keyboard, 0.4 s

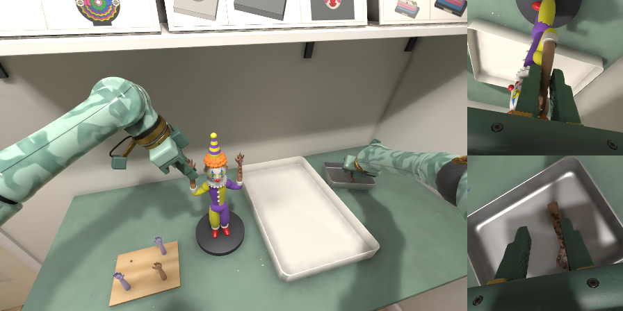R 481 552 617, 22 79 58, 93 2 -38, 34. L -101 327 363, 42 89 15, -35 1 94, 12. Base. Camera 600, 0 61 79, 100 0 0

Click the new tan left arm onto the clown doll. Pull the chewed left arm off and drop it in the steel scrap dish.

L> z22
